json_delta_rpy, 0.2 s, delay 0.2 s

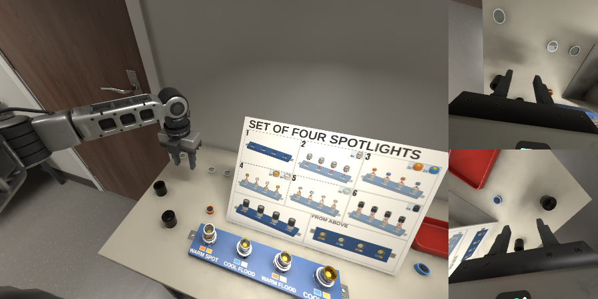R 289 -410 112, 0 0 -100, -68 -73 0, 54. L 469 250 90, -1 0 -100, -6 -100 0, 44. Base. Camera 120 22 508, 71 20 -67, 27 -96 0

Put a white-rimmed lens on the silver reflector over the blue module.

{"left": {"position": {"x": 31.3, "y": 23.3, "z": -14.3}}}
